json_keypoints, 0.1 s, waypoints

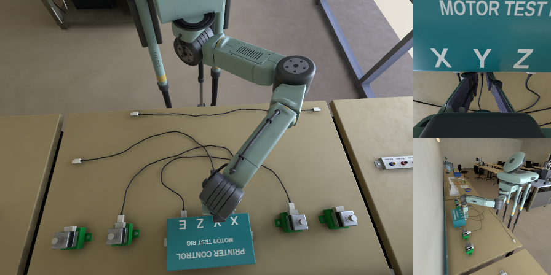R 750 -103 57, 1 0 -100, -25 -97 0, 16. Base. Camera 791 -156 711, -39 15 -91, 32 95 1
{"arm": {"points": [748.7, -103.1, 177.0, 754.4, -86.0, 57.0, 745.3, -120.6, 57.0]}, "base": [0.0, 0.0, 0.000]}

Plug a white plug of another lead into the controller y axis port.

{"arm": {"points": [747.5, -102.7, 177.3, 754.7, -80.3, 57.3, 742.6, -125.7, 57.3]}, "base": [-0.4, 0.1, 0.000]}
